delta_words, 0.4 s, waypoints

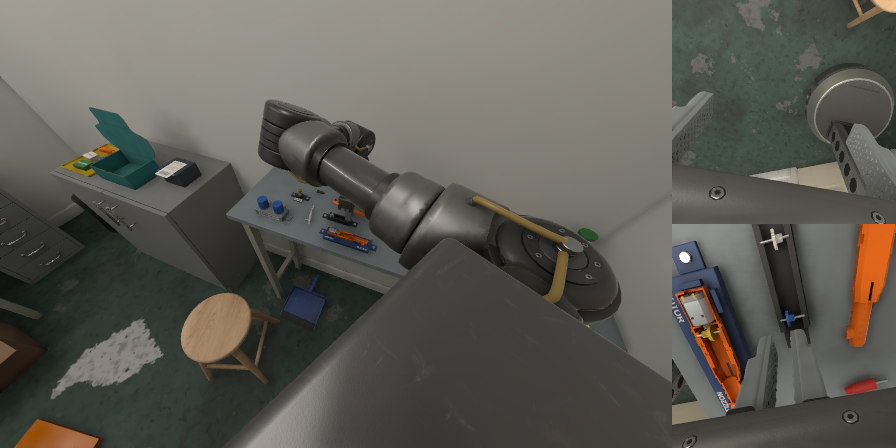R 49 582 546, 0 100 -1, 38 0 92, 13. L -606 314 -175, 0 100 0, 76 0 65, 110. Base. Head -41 49. Camera 1486, 0 75 66, 100 0 0

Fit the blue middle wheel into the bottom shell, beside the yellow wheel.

R right 4 away 6 tipaway 0 L down 1 near 1 B500500500 E505500
